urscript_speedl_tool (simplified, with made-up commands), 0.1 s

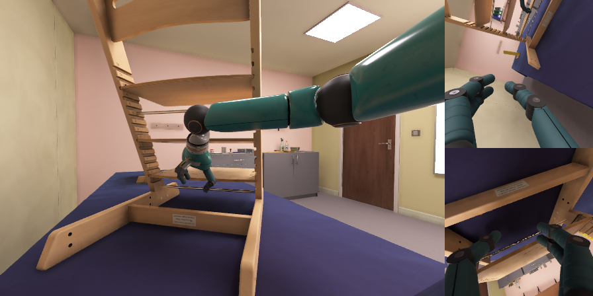R -86 127 584, -13 78 61, -88 -37 30, 60, tips 0 -39 145, 12 38 147, -12 38 147. L -355 102 84, -11 11 99, 32 94 -7, 18, tips 0 -15 144, 12 -47 147, -12 -51 147. Base. Head -32 1. Camera 283, 0 3 100, 100 0 0

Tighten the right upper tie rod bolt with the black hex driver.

right: speedl(in_tool([-0.019, -0.003, 0.066, -0.03, 0.11, 0.04]), a=5)
right: rq_move(134)
right: set_thumb([0.000, 0.000, 0.000])
right: set_index([0.000, 0.000, 0.000])
right: set_middle([0.000, 0.000, 0.000])
left: speedl(in_tool([0.000, 0.000, 0.000, 0.00, 0.00, 0.00]), a=5)
left: rq_move(220)
left: set_thumb([0.000, 0.000, 0.000])
left: set_index([0.000, 0.000, 0.000])
left: set_middle([0.000, 0.000, 0.000])
set_base([0.000, 0.000, 0.00])
set_head([0.00, 0.00])
